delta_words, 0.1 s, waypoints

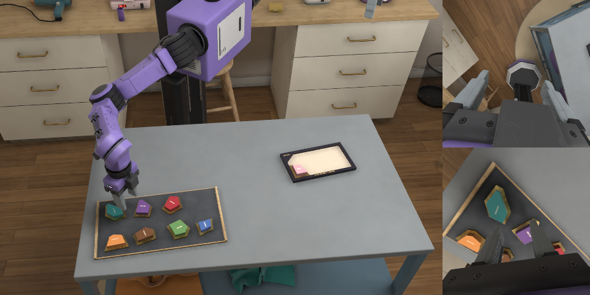R -273 1013 786, 1 100 0, 46 -1 89, 46. L 524 738 1397, 0 100 0, -51 0 -86, 94. Base. Camera 1078, 0 71 70, 100 0 0

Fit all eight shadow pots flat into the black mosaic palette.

R left 41 down 15 near 12 cw 2 tipleft 1 L right 1 tipaway 0 B500500500
